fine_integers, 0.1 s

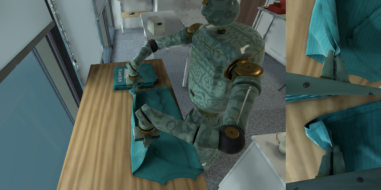R 500 -157 863, 0 0 -100, -100 2 0, 3. L 517 301 925, 3 0 -100, -100 3 -3, 3. Base. Camera 583 701 1617, -11 -73 -68, -98 19 -4
50042,-15728,86251,-21962,22446,-2,282,51723,30072,92479,-21755,22307,-283,300,0,0,0

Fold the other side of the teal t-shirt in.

50087,-15767,86206,-21992,22411,10,406,51785,30019,92455,-21756,22309,-261,467,-2429,-2877,577
